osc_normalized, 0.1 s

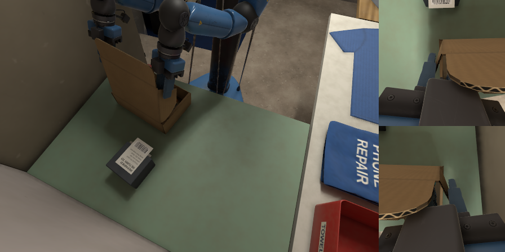R 557 -246 221, 40 -6 -91, 5 -99 9, 25. L 595 13 221, 39 -6 -92, -34 -94 -9, 23. Base. Camera 897 267 702, -41 -23 -88, -44 90 -2

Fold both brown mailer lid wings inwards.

[0.000, 0.017, 0.000, 0.032, -0.019, -0.068, 0.49, -0.003, -0.019, -0.003, -0.034, -0.010, 0.073, 0.52, 0.000, 0.000, 0.000]
